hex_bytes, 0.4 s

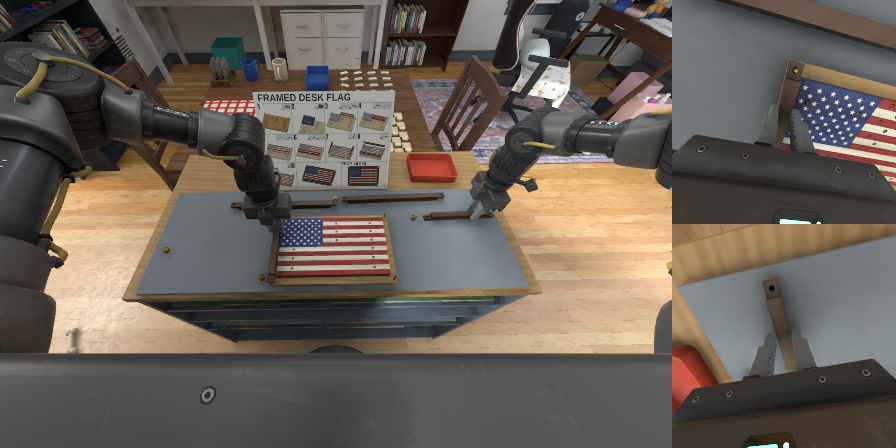R 423 596 446, 0 100 0, 5 0 -100, 24. L -169 570 371, 0 100 0, 100 0 2, 17. Base. Head 0 56. Camera 635, 0 83 56, 100 0 0

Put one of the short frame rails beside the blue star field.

800800800800800800C7A803800874800800800FFF800800800800800
